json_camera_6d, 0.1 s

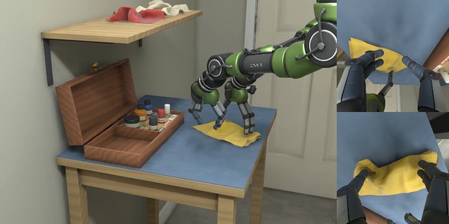R 232 43 1479, 1 95 32, 60 25 -76, 110, tips 0 -65 145, 12 62 147, -12 63 147. L 131 32 1388, 15 78 60, -90 -15 42, 40, tips 0 29 146, 12 -28 147, -12 -28 146. Base. Camera 559, 0 -94 -33
{"right": {"position": [0.232, 0.043, 1.479], "rotation": [0.803, -0.198, 0.562, 0.595, 0.246, -0.765], "gripper": 0.110, "thumb": [0.000, -0.065, 0.145], "index": [0.012, 0.062, 0.147], "middle": [-0.012, 0.063, 0.147]}, "left": {"position": [0.131, 0.032, 1.388], "rotation": [-0.415, 0.603, -0.681, -0.897, -0.145, 0.418], "gripper": 0.040, "thumb": [0.000, 0.029, 0.146], "index": [0.012, -0.028, 0.147], "middle": [-0.012, -0.028, 0.146]}, "base": [0.000, 0.000, 0.000]}

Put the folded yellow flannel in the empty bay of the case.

{"right": {"position": [0.232, 0.044, 1.479], "rotation": [0.803, -0.198, 0.561, 0.595, 0.246, -0.765], "gripper": 0.115, "thumb": [0.000, -0.067, 0.145], "index": [0.012, 0.065, 0.147], "middle": [-0.012, 0.066, 0.147]}, "left": {"position": [0.131, 0.032, 1.388], "rotation": [-0.415, 0.603, -0.681, -0.897, -0.145, 0.418], "gripper": 0.040, "thumb": [0.000, 0.029, 0.146], "index": [0.012, -0.028, 0.147], "middle": [-0.012, -0.028, 0.146]}, "base": [0.000, 0.000, 0.000]}
